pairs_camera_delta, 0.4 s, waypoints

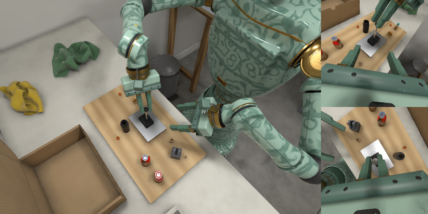R -49 4 646, 11 81 58, -94 27 -19, 16. L 56 33 635, -79 6 61, 32 -81 49, 70. Base. Camera 697, 2 -52 -85

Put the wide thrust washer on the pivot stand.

R: position x=-1 y=+15 z=+24 grip=-1 | L: position x=+0 y=+0 z=+0 | base forward=+0 left=+0 turn_left=+0.0
